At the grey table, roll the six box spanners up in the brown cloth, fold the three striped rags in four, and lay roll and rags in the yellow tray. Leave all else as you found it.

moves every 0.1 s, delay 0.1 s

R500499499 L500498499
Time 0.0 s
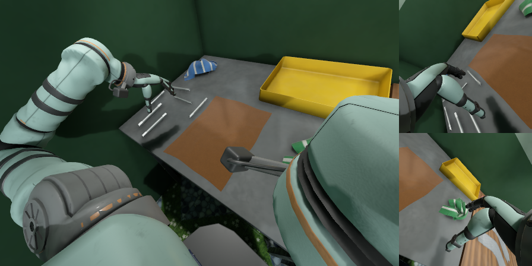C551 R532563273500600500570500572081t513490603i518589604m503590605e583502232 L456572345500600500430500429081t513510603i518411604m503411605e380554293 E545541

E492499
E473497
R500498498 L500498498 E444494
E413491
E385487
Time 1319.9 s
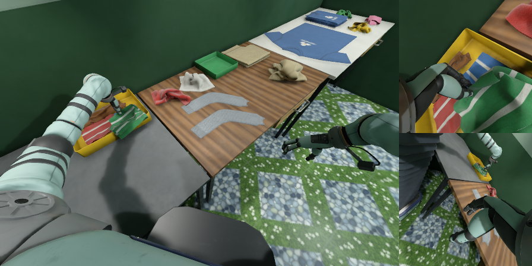C555 R582615306501600500408501539061t513503605i518577606m504577605e632558233 L395632380515597481561476425000t510469605i519459605m503457606e398584295 E514549

L493503506
L493503505501500501500
L493503505502500502500
L493503505
L494503504502500501500
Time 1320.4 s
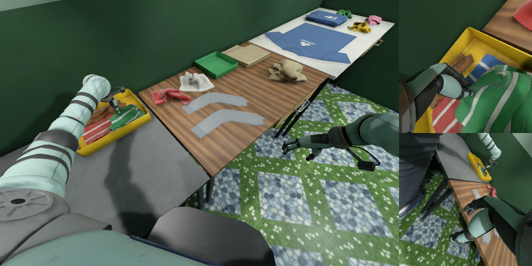C555 R582615306501600500408501539061t513503605i518577606m504577605e632558233 L390635384514597482561477424000t510469605i519459605m503457606e402582300 E514549

L495503504502500502500
L495504504502499502500
L496504504
L496504504502500501500
L496503503502500502500
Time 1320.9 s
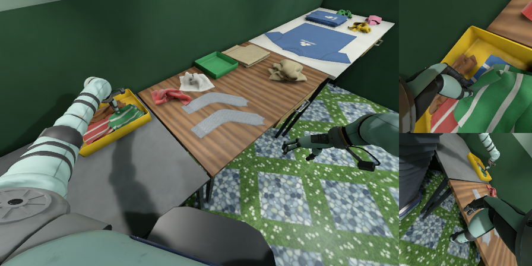C555 R582615306501600500408501539061t513503605i518577606m504577605e632558233 L387638387512598485562481424000t510469605i519459605m503457606e404581302 E514549

L497503502502500502500
L497503502502500502500
L498503502502500501500
L499502501502500501500
L499500500
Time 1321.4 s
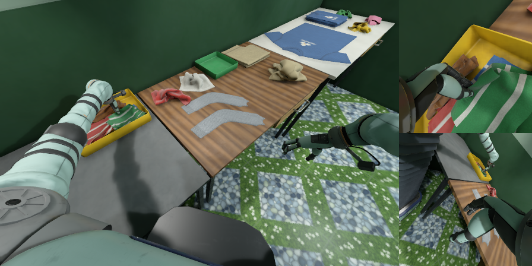C555 R582615306501600500408501539061t513503605i518577606m504577605e632558233 L385641389509599488562485423000t510469605i519459605m503457606e406581303 E514549

hold
hold
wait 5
L501497498
L502496497
L502494496
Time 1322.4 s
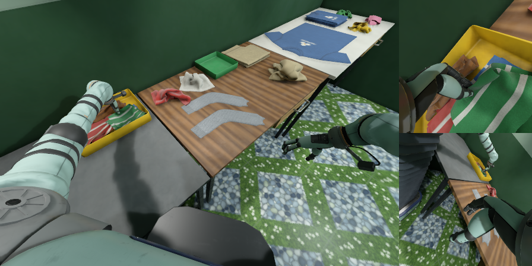C555 R582615306501600500408501539061t513503605i518577606m504577605e632558233 L385641389508599489563486423000t510469605i519459605m503457606e406581303 E514549

L503492496
L503491496
L503491495
L504490495
L505490495
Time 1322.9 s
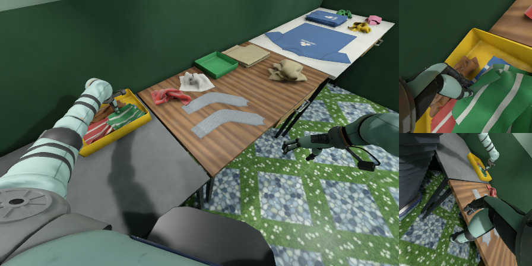C555 R582615306501600500408501539061t513503605i518577606m504577605e632558233 L387637387508599489563487423000t510469605i519459605m503457606e402582300 E514549

L505491494
L505491494
L504492494
L505492494
L505492494
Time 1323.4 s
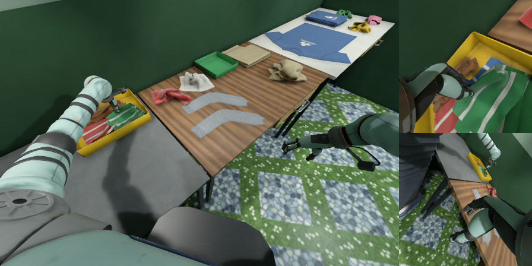C555 R582615306501600500408501539061t513503605i518577606m504577605e632558233 L389634385508599489563487423000t510469605i519459605m503457606e400583297 E514549

L505492494
L505492495
L504493495
L503495496
L502496497
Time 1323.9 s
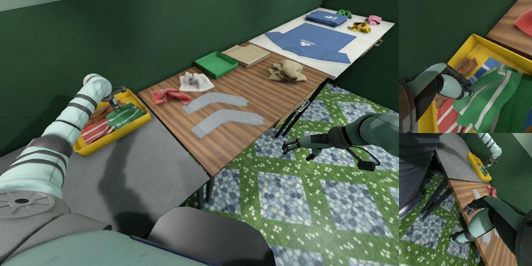C555 R582615306501600500408501539061t513503605i518577606m504577605e632558233 L392630383508599489563486423000t510469605i519459605m503457606e397584294 E514549

hold
hold
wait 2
L500497498
L501496498
L503494497
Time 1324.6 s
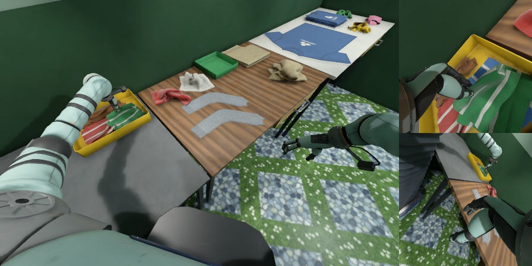C555 R582615306501600500408501539061t513503605i518577606m504577605e632558233 L392630382509599489563486423000t510469605i519459605m503457606e397584294 E514549

L504493495
L504492494501500501500
L505491494
L505490495501500500500
L505491495501500501500
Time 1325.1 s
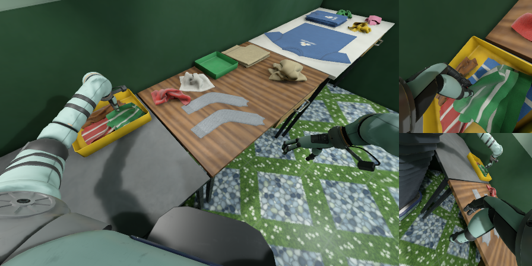C555 R582615306501600500408501539061t513503605i518577606m504577605e632558233 L394627380507599490563488423000t510469605i519459605m503457606e395584292 E514549

L505492494501500501500
L505491494
L505490495501500500500
L505491494501500501500
L505491494501500501500
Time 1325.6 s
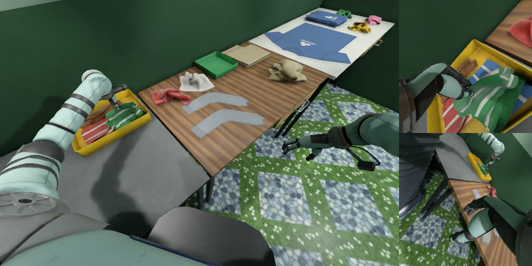C555 R582615306501600500408501539061t513503605i518577606m504577605e632558234 L397622378506600492563490423000t510469605i519459605m503457606e393584290 E514549

L504491494
L504491495501500501500
L504492496
L503495496
L502496497
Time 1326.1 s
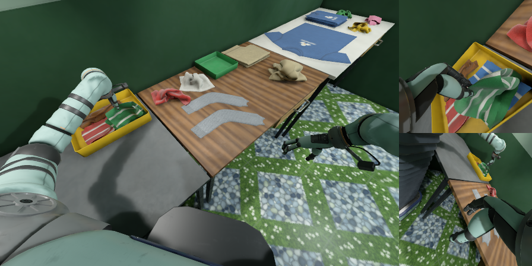C555 R582615306501600500408501539061t513503605i518577606m504577605e632558234 L399619376504600494563493423000t510469605i519459605m503457606e392584288 E514549

hold
hold
hold
hold
L500498499501500500500
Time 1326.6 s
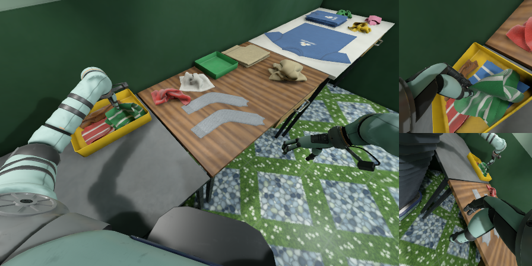C555 R582615306501600500408501539061t513503605i518577606m504577605e632558234 L400618375504600494563492423000t510469605i519459605m503457606e391584288 E514549

hold
hold
hold
hold
hold
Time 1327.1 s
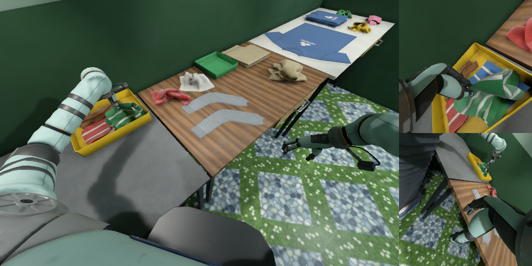C555 R582615306501600500408501539061t513503605i518577606m504577605e632558234 L400618375504600495563493423000t510469605i519459605m503457606e391584288 E514549

hold
hold
hold
hold
L500496499
L500494499
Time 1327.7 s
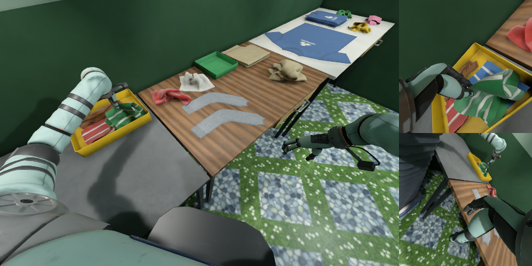C555 R582615306501600500408501539061t513503605i518577606m504577605e632558234 L400618375504600495563493423000t510469605i519459605m503457606e391584288 E514549

L499491499501501501500
L498487499501502501500
L498484500501502501500
L498483500501502501500
L498484500501504501500
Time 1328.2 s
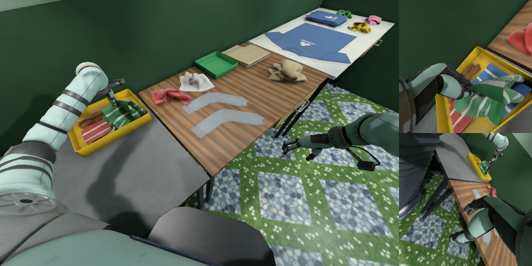C555 R582615306501600500408501539061t513503605i518577606m504577605e632558234 L399612376503600496561495421000t510469605i519459605m503457606e390582288 E514549

L498484500501505501500
L497486500501508501500
L496488500501511501500
L495489499501514501500
L495489499500516502500
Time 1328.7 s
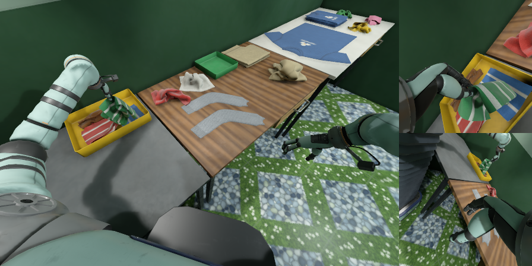C555 R582615306501600500408501539061t513503605i518577606m504577605e632558234 L397605376500600497548498412000t510469605i519459605m503457606e388578287 E514549

L495490500500516502500
L495490500501516501500
L495490499501516501500
L495490499501516502500
L495493499501516502500
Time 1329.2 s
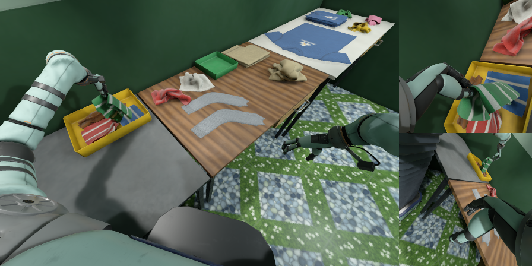C555 R582615306501600500408501539061t513503605i518577606m504577605e632558234 L394600377496600499518500402000t510469605i519459605m503457606e384575284 E514549

L496495498500516501500
L497496498500516501500
L497497499501516502500
L497498498501516502500
L497499498501516501500
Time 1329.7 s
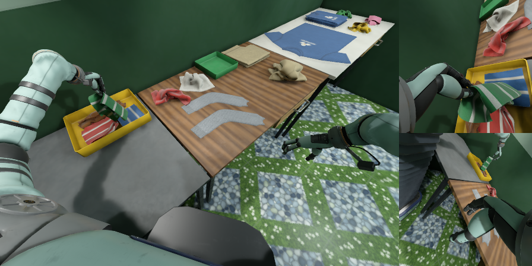C555 R582615306501600500408501539061t513503605i518577606m504577605e632558234 L392599377493600502487501401000t510469605i519459605m503457606e383574283 E514549

L497499498501516501500
L497499497500516501500
L497498497500516502500
L497498498501516502500
L498499498501516501500
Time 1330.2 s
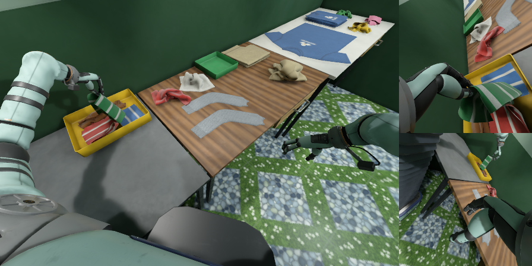C555 R582615306501600500408501539061t513503605i518577606m504577605e632558234 L390599376491599505457501410000t510469605i519459605m503457606e383574283 E514549

L497499498501517501500
L497499498501516502500
L497498498500516502500
L497498498500515501500
L498498498501513501500
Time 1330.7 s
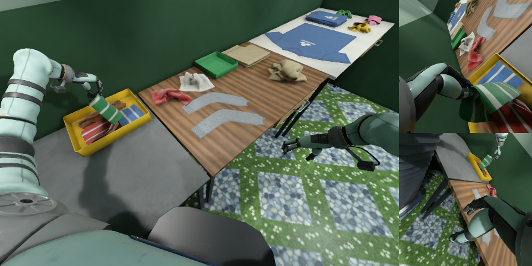C555 R582615306501600500408501539061t513503605i518577606m504577605e632558234 L388599376491599509431500428000t510469605i519459605m503457606e385573287 E514549

L499498498501509501500
L499498498500505501500
L500498498500503501500
hold
hold
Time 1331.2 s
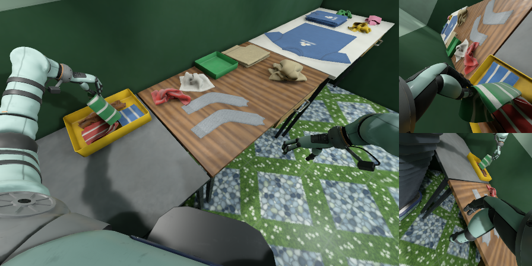C555 R582615306501600500408501539061t513503605i518577606m504577605e632558234 L388600376491599511422500437000t510469605i519459605m503457606e386572289 E514549

L500498499
hold
hold
hold
hold
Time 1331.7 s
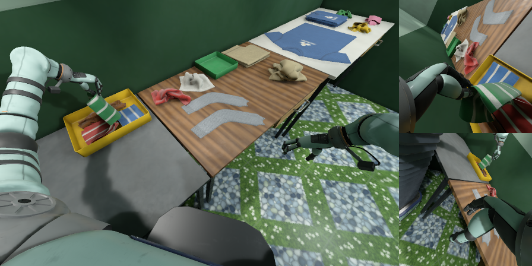C555 R582615306501600500408501539061t513503605i518577606m504577605e632558234 L388600376491599511422500437000t510469605i519459605m503457606e386572289 E514549

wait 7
L499499497
L497499496499500501500
L494500494498500502500
L492500491498499503500
L490501490497499504500
L489502490497499504500
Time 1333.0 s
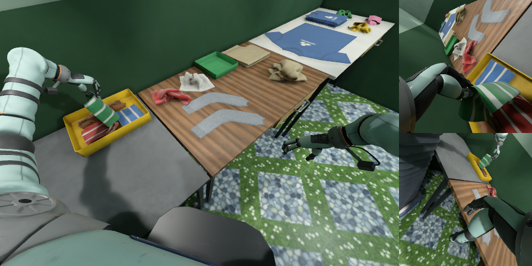C555 R582615306501600500408501539061t513503605i518577606m504577605e632558234 L385600373488599509423496436000t510469605i519459605m503457606e385572288 E514549

L491503491497499503500
L494504493497500503500
L498506497497500504500
L501507499497499504500
L504508501498499503500
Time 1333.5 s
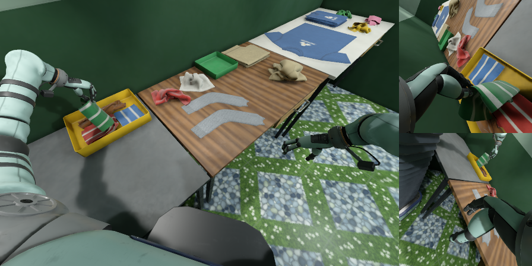C555 R582615306501600500408501539061t513503605i518577606m504577605e632558234 L380603370481598503424487436000t510469605i519459605m503457606e384571287 E514549

L506508503498500503500
L507507504
L508506504499500501500
L508507505
L508506505500500501500
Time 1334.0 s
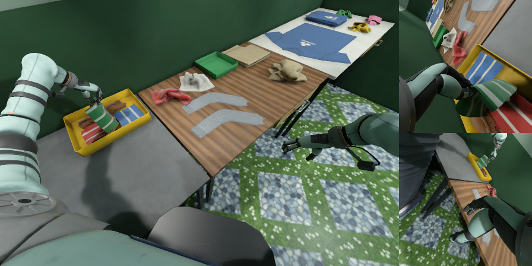C555 R582615306501600500408501539061t513503605i518577606m504577605e632558234 L383609372477597499425481436000t510469605i519459605m503457606e386573289 E514549

L508507505500500501500
L509507505500500501500
L509506505
L508507505
L507507505
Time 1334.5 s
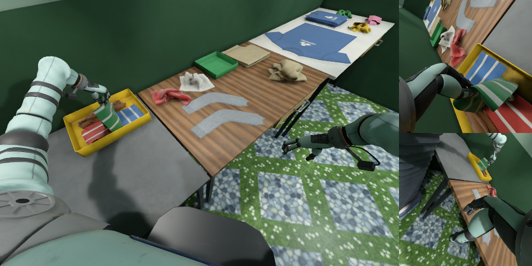C555 R582615306501600500408501539061t513503605i518577606m504577605e632558234 L388613375476597498426480436000t510469605i519459605m503457606e390575292 E514549

L507507505501500499500
L508508504501500498500
L508507504502500498500
L507507505
L507507504501500499500
